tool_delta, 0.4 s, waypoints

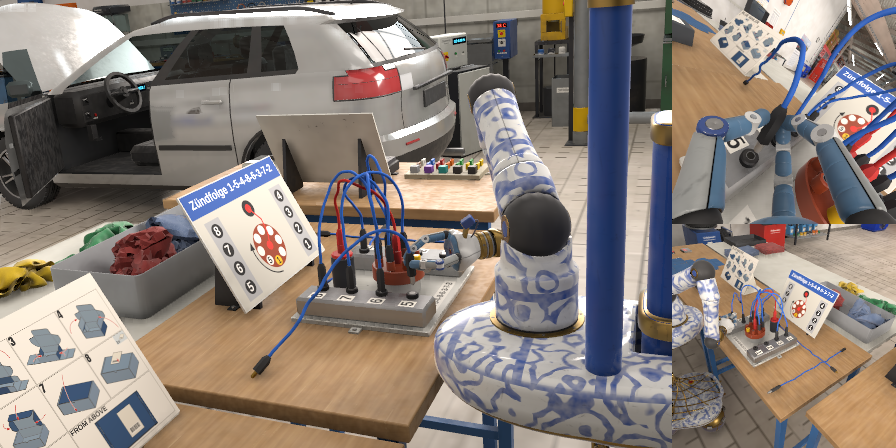R 109 540 1433, -97 2 -24, -24 -2 97, 8, tips 0 -26 145, 5 1 147, -5 1 147. Base. Camera 1496, -3 30 95, 100 9 0

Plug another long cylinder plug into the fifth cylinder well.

R496500500500504502519t500524489i468483470m532483470 B500500500
